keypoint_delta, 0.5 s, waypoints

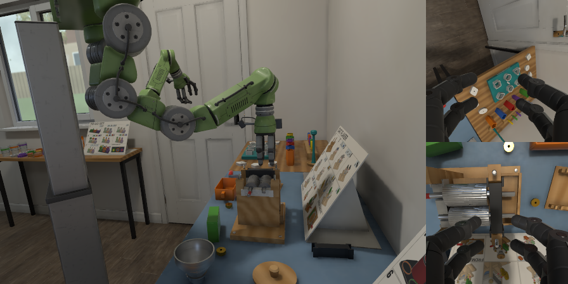R 161 260 857, 1 100 0, 27 0 96, 37, tips 18 -27 146, 18 26 146, -18 26 146, -18 -26 146. L -130 63 1470, 32 81 50, 45 -59 67, 51, tips 19 34 146, 18 -33 147, -18 -34 146, -18 34 146. Base. Camera 466, -2 21 98, 100 8 0

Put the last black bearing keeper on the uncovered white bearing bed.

R501491500500501504497501495t500501500i500500500m500500500r500500500 L500500500502498504498503497t500500500i500500500m500500500r500501500 B500500500
